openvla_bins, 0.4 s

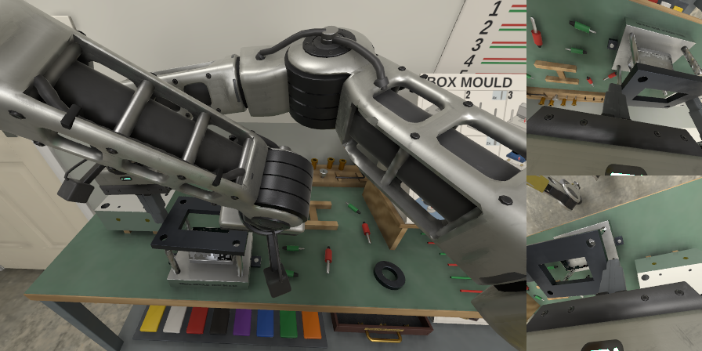R -195 76 407, 10 80 59, -99 3 12, 0. L -15 90 391, -13 37 92, -99 -12 -10, 0. Base. Head -21 36. Camera 444, 0 -80 -59

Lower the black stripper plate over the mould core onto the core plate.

127 133 129 128 123 124 0 127 131 132 128 124 124 0 128 128 128 128 128
